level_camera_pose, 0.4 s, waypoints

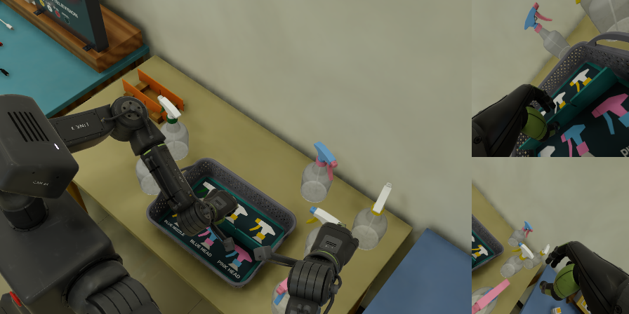R 211 962 484, 21 96 21, 42 -28 86, 36, tips 15 21 124, 24 73 126, 6 73 125, -10 40 66, -21 39 60. L -12 1247 732, -8 97 23, -66 13 -74, 26, tips 15 -26 124, 23 -67 125, 6 -68 125, -10 -41 62, -22 -39 57. Base. Camera 1313, 2 80 60, 100 -2 0
R553740371521596521542472586036t500500500i500500500m500500500r500500500l500500500 L497812433492597523434513426026t500500500i500500500m500500500r500500500l500500500 B500500500

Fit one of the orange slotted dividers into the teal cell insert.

L487778451492597522434512426027t500501500r500500503l500500502
